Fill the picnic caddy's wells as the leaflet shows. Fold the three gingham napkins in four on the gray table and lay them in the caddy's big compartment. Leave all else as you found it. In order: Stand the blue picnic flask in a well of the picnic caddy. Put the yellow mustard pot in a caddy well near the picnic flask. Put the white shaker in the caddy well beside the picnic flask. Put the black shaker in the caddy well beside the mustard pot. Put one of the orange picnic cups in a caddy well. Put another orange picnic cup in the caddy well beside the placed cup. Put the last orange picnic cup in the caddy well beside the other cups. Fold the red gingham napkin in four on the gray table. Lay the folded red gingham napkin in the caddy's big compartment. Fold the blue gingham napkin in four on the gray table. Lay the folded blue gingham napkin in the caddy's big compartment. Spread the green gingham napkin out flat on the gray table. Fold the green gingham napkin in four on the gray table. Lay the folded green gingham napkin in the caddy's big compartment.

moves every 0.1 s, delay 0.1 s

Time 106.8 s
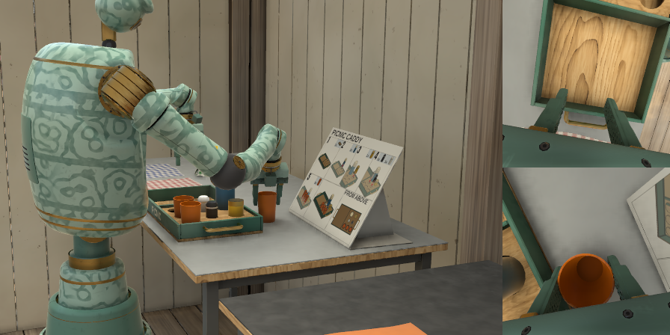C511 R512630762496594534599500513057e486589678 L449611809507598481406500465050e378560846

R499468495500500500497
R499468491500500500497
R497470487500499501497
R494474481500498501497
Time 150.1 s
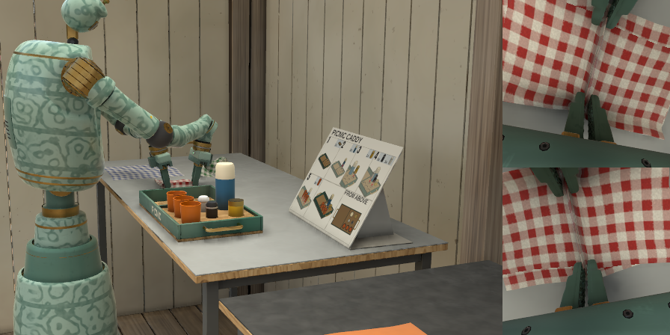C511 R448644883481598493462500593006e425588823 L425643873520598508538500407007e378592931

hold
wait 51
R500495500 L499496501
R500489500 L499489501
R499482501 L499482501500500500495
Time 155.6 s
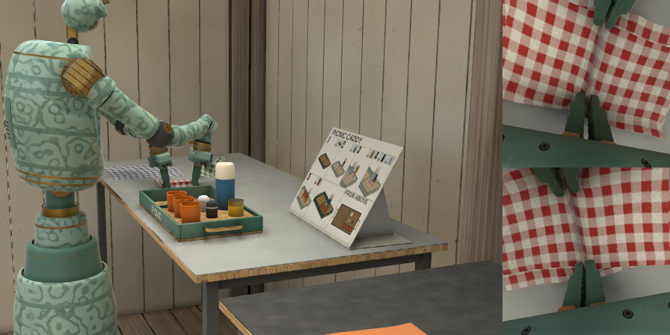C511 R448643882480598492462500593003e425588823 L425642873520598508538500407006e378592932

R498478501 L499478501
R498475503 L499475503
R498475504 L498474505
R497473506 L497473507e506487508
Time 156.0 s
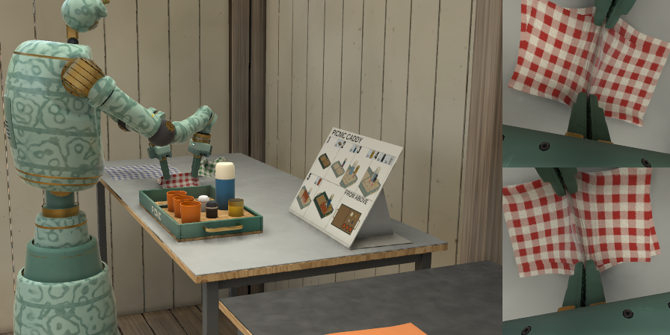C511 R448635883481598493462500593003e427586823 L425634874520598508538500407003e381588934

R496473508 L497473508
R496473509 L496474508
R496476509e509482505 L496477509
R495480509e508483505 L496480509
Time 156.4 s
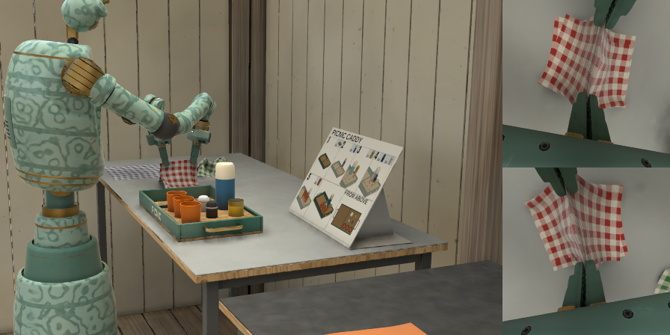C511 R447623886481598493462500593003e430580825 L424622877520598508538500407003e384582938

R496482509 L497482510
R495483510500500500500e505485507 L496484510
R495484510e506482507 L496484510
R496486509 L496485510
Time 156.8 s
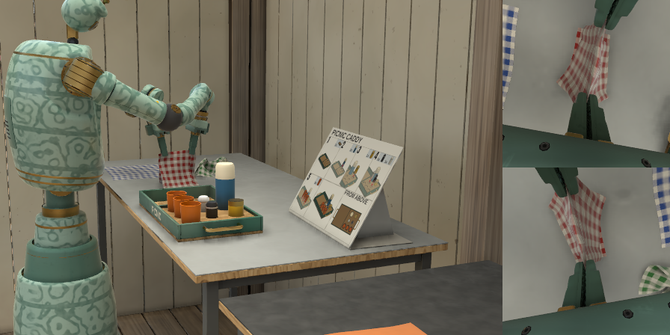C511 R445615891481598492462500593003e432573827 L422614881520598508538500407003e385575943

R497487508 L496488508
R497491506 L497491506
R497494504 L498494504
R498497502 L499497502
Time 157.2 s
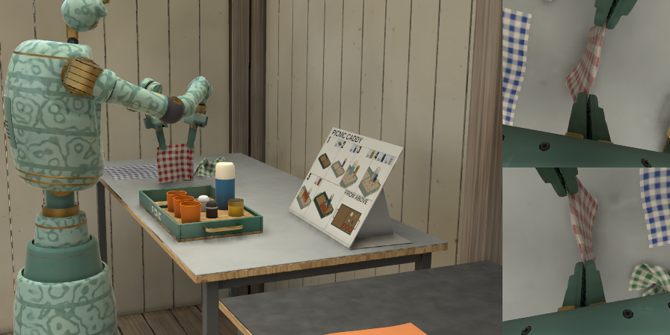C511 R444610894481598492462500593003e433568830 L421609885520598508538500407003e385570947

hold
hold
hold
hold
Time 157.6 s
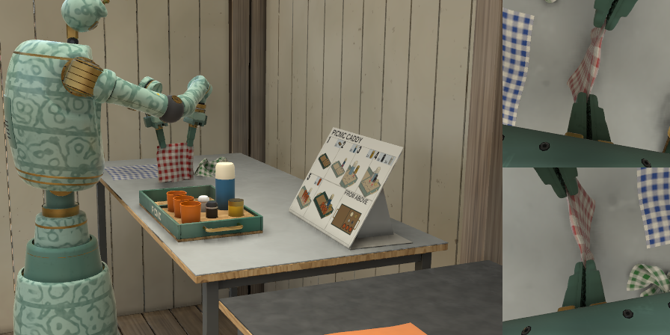C511 R443609895481598492462500593003e433567831 L420609886520598508538500407003e385570948

hold
hold
hold
hold
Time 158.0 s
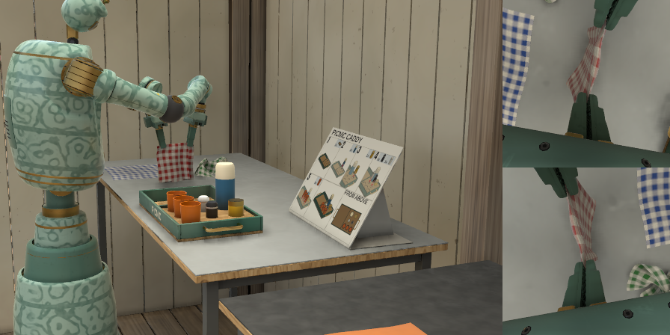C511 R443609895481598492462500593003e433567831 L420609886520598508538500407003e385570948

hold
hold
hold
hold
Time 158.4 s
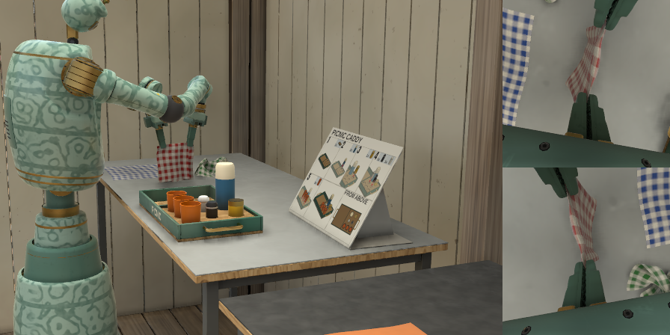C511 R443610895481598492462500593003e433567831 L420609886520598508538500407003e385570948

hold
hold
hold
hold
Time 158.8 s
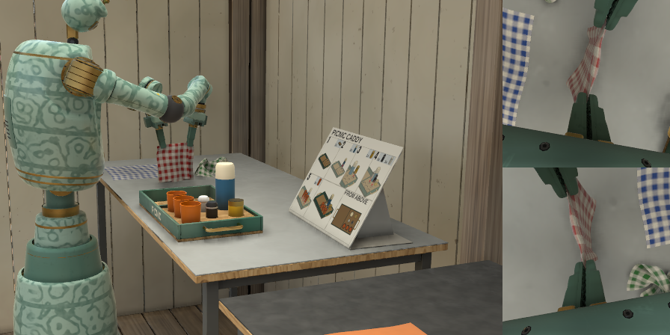C511 R443610895481598492462500593003e433567831 L420609886520598508538500407003e385570948

hold
hold
hold
R501501497 L500501497
R502504494501500500500 L502504494501500501500
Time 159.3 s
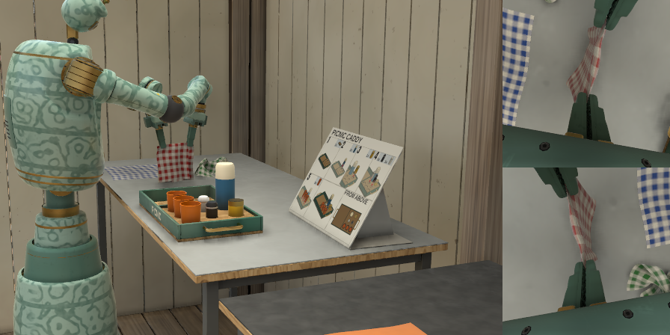C511 R443610895481598492462500593003e433567831 L420609886520598508538500407003e385570948

R504507490502500501500 L504508490502500501500
R505510487502501501500 L505510487502499501500e508507484
R506511485503501501500 L505512484503499501500e508508481
R506513484503500502500 L505513483503499501500e509507479
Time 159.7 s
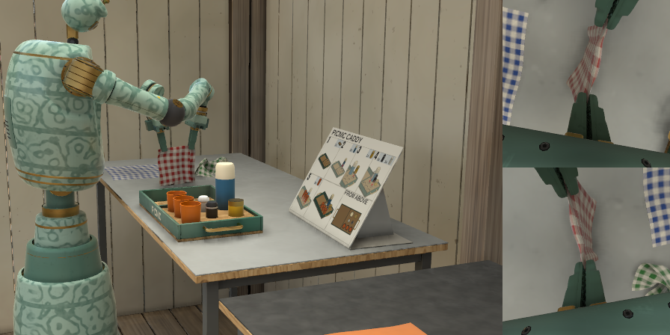C511 R445612891480598495463498593003e434571826 L422612882518598510538503408003e387571943

R506514482504501502500 L506515483504499501500e510505477
R506517481505501502500 L507517482505499502500e510505474
R508518481507502502500 L508518481507499502500e511505469
R508520480508502503500 L507519479507499502500
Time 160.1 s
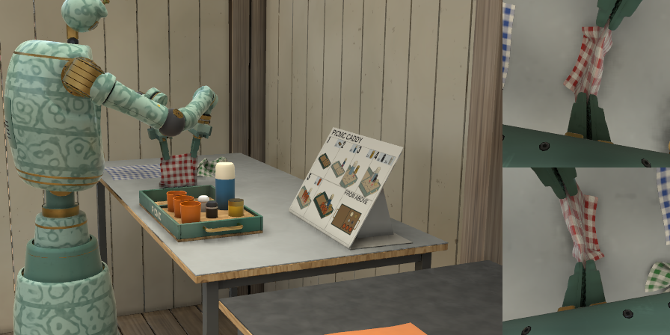C511 R448619884477597501464491593003e435578817 L425618875515597517540509409003e392573933

R508520479508502503500 L507519479507499503500
R508519480507501503500 L507519480508498503500
R507519481507501503500 L507518481508498502500
R507518481508502503500 L507517481507499502500
